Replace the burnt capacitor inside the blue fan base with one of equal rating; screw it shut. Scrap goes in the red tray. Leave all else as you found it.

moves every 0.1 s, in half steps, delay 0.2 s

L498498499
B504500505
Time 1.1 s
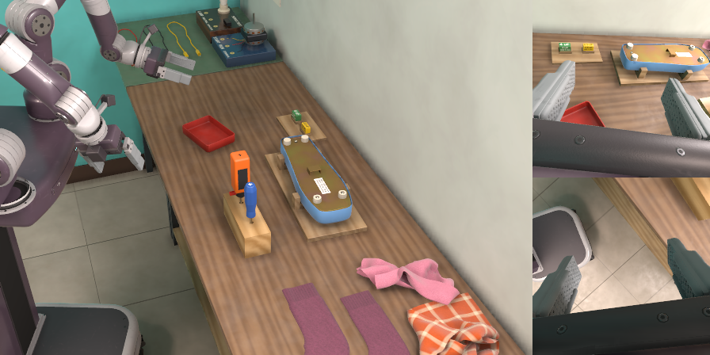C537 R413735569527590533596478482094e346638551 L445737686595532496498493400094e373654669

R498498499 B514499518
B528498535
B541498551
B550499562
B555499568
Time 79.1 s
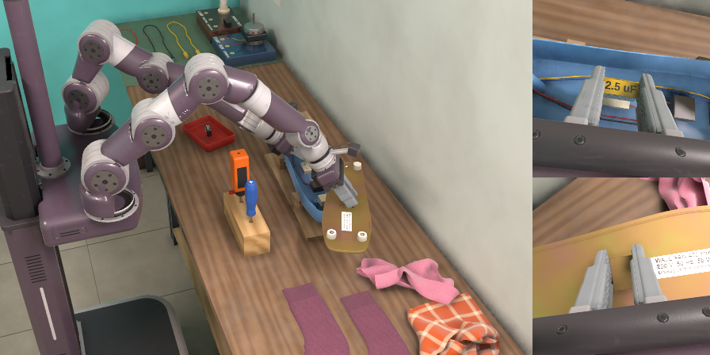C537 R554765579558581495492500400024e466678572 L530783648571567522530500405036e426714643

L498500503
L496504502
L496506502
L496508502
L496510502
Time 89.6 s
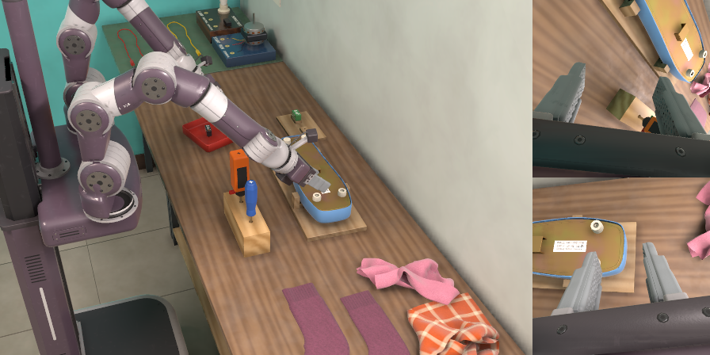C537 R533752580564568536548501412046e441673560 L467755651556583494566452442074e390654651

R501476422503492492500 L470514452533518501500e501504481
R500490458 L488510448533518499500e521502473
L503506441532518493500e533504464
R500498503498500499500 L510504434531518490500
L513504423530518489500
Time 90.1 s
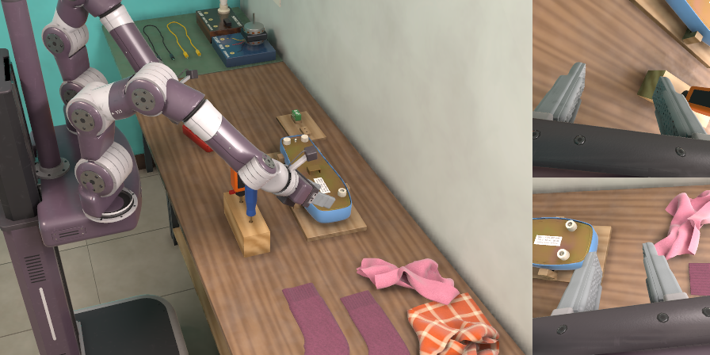C537 R533747559566562543554500416046e441673550 L457758637554583512556475421074e386655646

L512502410529518486500
L508504403527518482500
L502506396525518481500
L498506413519516484500
L496502453510510490500
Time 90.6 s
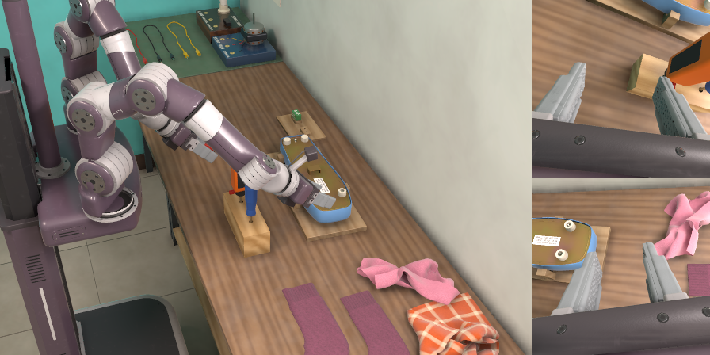C537 R533747559566562542554499416046e441673550 L461759616565572525541494409074e395660630

R498498503 L498500489
hold
hold
hold
hold
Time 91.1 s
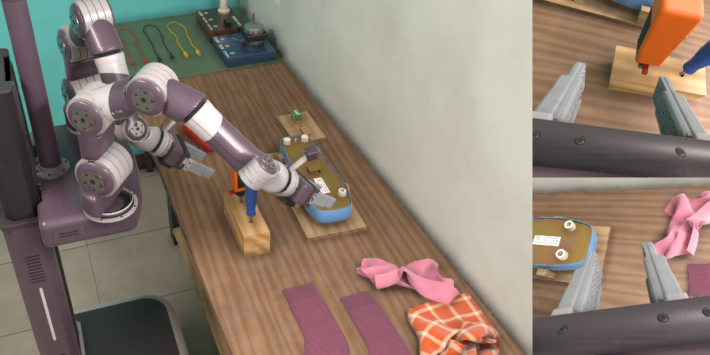C537 R533747559566562542554499416046e441673551 L461760604572564526534500406074e397665620

R499498502 L499500504
R499498504
hold
hold
hold
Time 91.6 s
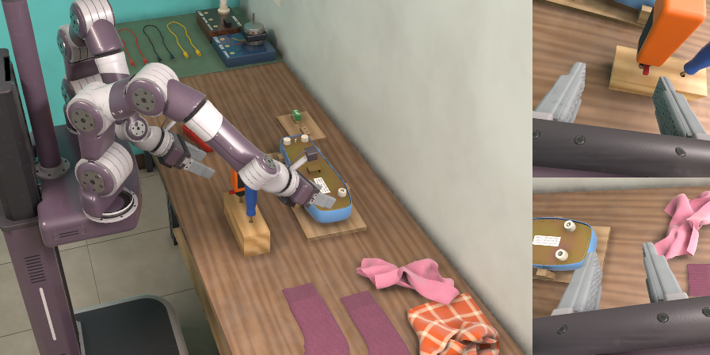C537 R534747559566562542554500416046e441673551 L461760605572564526534500406074e397665620

L515514489501500498500
L535528475502498494500
R500498500 L544538470503498492500
L542536471501500491500
L544528482503500490500
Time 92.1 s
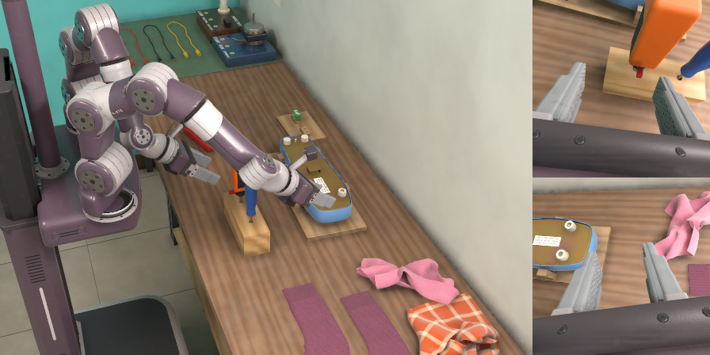C537 R534747559567562542554500416046e441673551 L466764602574562528535500406074e400668616

L547518496505500486500
L547508506503500485500
L547500513504502483500
L548498519504502483500
L543498518506500485500
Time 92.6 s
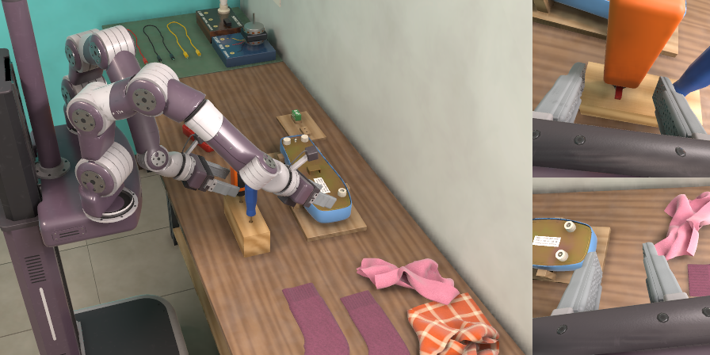C537 R534747559566562542554500416046e441673551 L478770599579553530535500406074e409678609

L526498511503500490500
L508498506
hold
L496496502500500500460
L497498500500500500460
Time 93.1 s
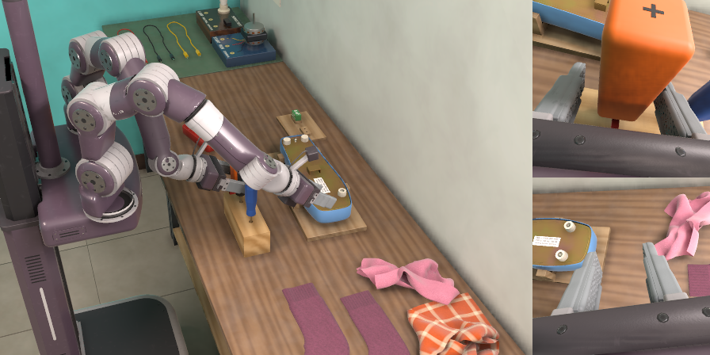C537 R534747559566562542554500416046e441673551 L486770602584545531535500406074e414683609

L499498502500500500460
L499500502500500500490
L498500503500500500490
L498500503500500500490
hold
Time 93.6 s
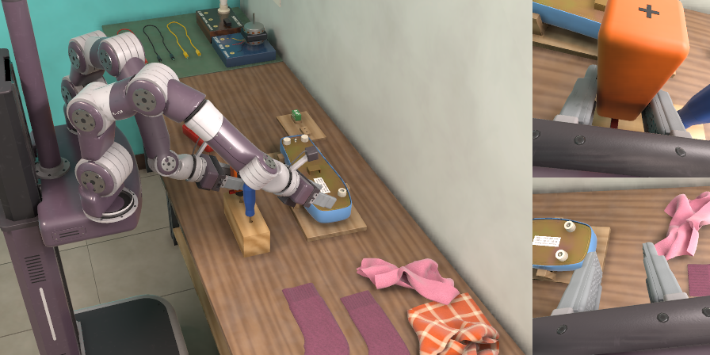C537 R534747559566562542554500416046e441673551 L486770602584546531535500406046e414683609

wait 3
L498460503
L498422503
L499400502500500497500
L499400504
L508404516
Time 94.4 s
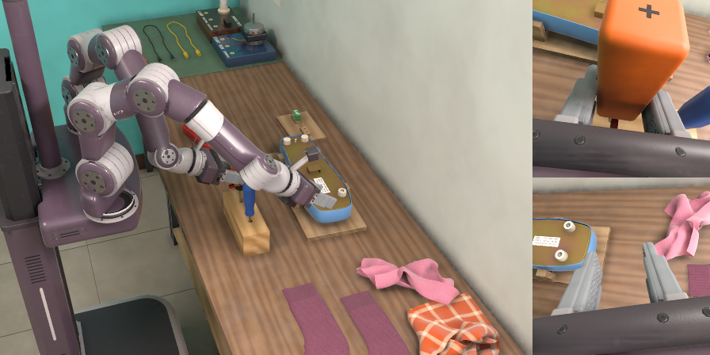C537 R534747559566562542554500416046e441673551 L486763602583546531534500406046e411678612

L521416537
L537446565
L549476586
L554494597500500500500
L554496600
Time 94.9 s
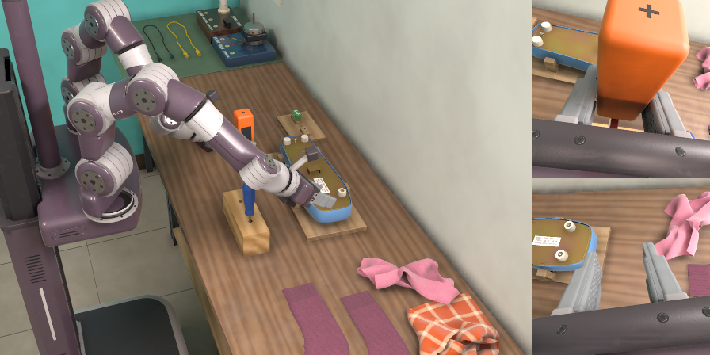C537 R534747559566562542554500416046e441673551 L490743609584546531535500406046e405666624

L554494600
L553494599501500498500
L553494599
L553494599
L556494598
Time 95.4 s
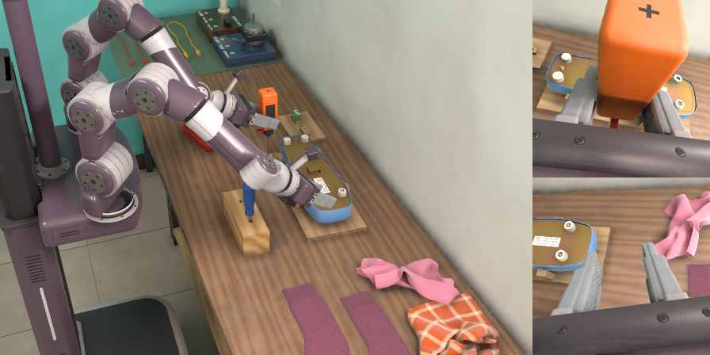C537 R534747559566562542554500416046e441673551 L504742632583546530534500406046e411666636

L554496597
L549498593500498500500
L545502586
L538510571501500498500
L530518555
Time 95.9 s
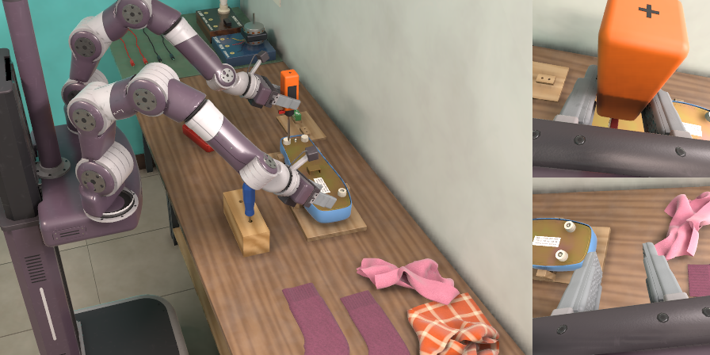C537 R534747559566562542554500416046e441673551 L520743660583547530535500406046e419669646

L514514532501500498500
L504502512
hold
hold
hold
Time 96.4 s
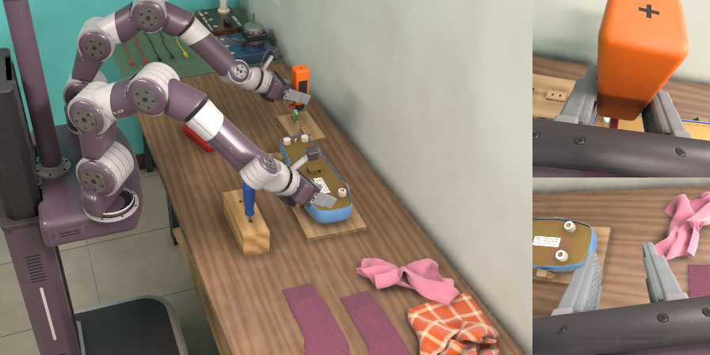C537 R534747560566562542554500416046e441673551 L526747672583547531535500406046e424674652

hold
L493502503
L488510504
L486514502
L489516502
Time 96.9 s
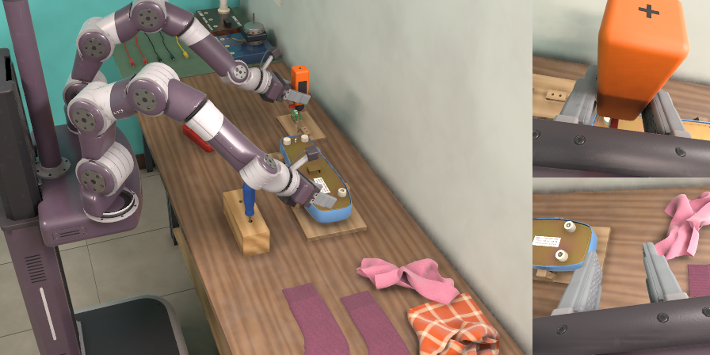C537 R534747559566562542554500416046e441673551 L526747672583547531534500406046e424674652

L493516503
L496514502
L496514502
L497516500
L499516502
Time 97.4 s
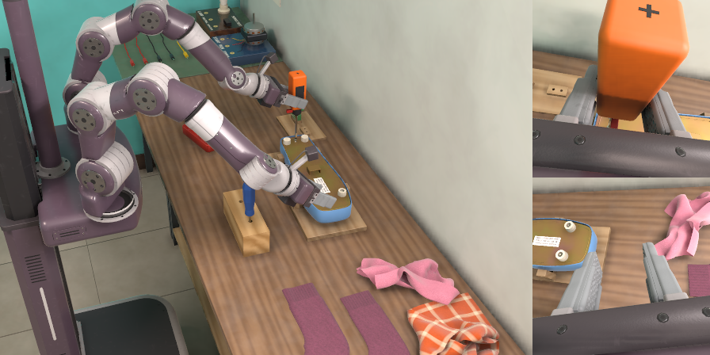C537 R534747559566562542554500416046e441673551 L524751672583547531534500406046e425676652

hold
hold
L499518502
hold
hold
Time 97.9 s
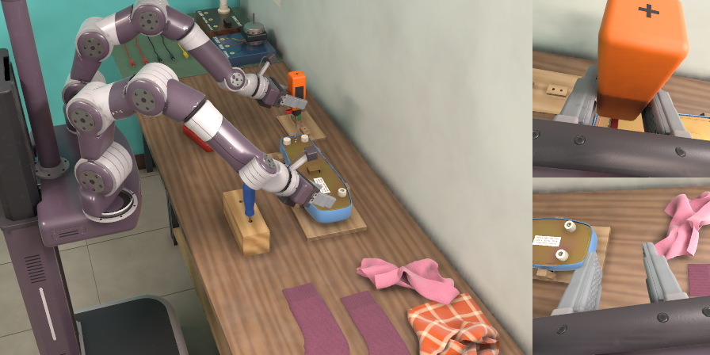C537 R533747559567562542554500416046e441673551 L524751672583546531535500406046e426676652

hold
hold
hold
L499516502
L499516502
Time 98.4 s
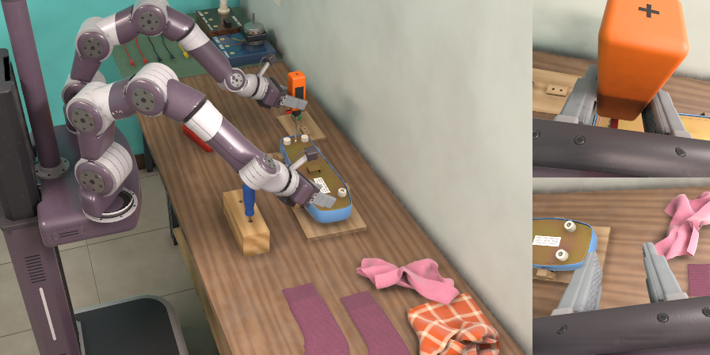C537 R533747559567562542554500416046e441673551 L524752672583546531535500406046e426677652

hold
L499516502
hold
L499516502
hold
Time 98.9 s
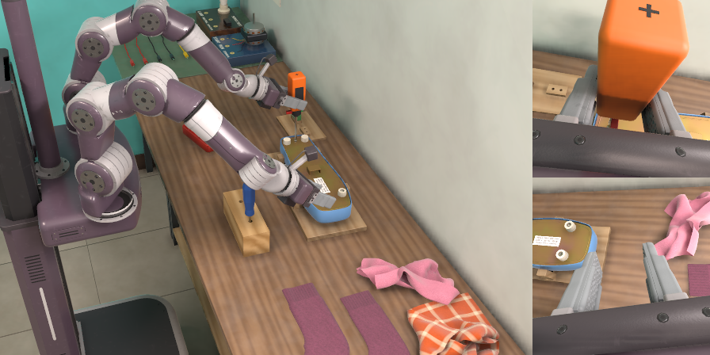C537 R533747559567562542554500416046e441673551 L524752672583546531535500406046e426677652

hold
L499516502
hold
hold
hold
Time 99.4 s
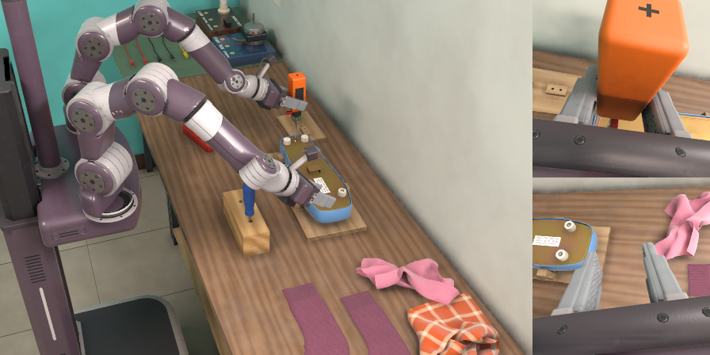C537 R534747559567562542554500416046e441673551 L524752672583546531535500406046e426677652

L499514502
hold
hold
hold
hold
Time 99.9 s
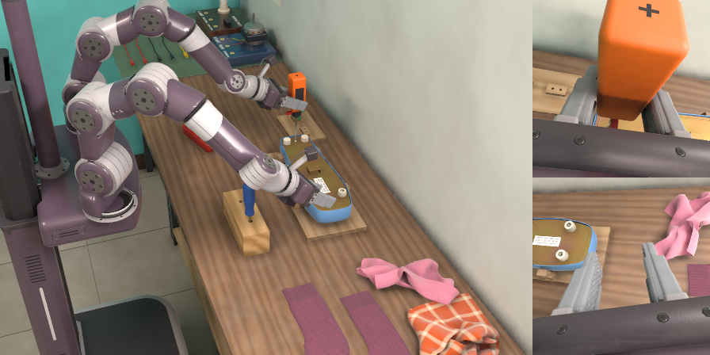C537 R533747559567562542554500416046e441673551 L524753672583546531535500406046e426677652

hold
hold
hold
L496514499500504503500
L497512500
